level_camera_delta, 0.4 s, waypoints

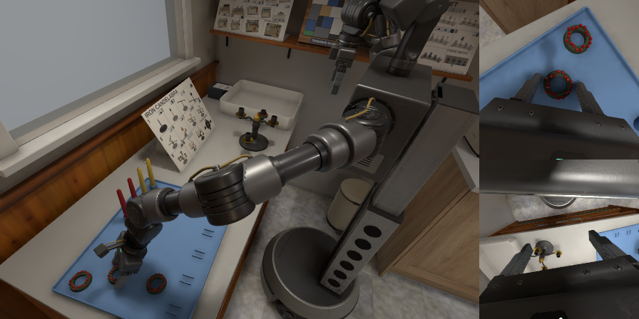R 344 304 788, 0 100 0, -30 0 -95, 110. L -305 742 334, -46 86 -21, -42 0 91, 70. Base. Camera 766, 5 64 77, 100 -8 0

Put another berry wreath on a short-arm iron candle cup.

R500500500500501499500 L500500500500500500475 B500500500
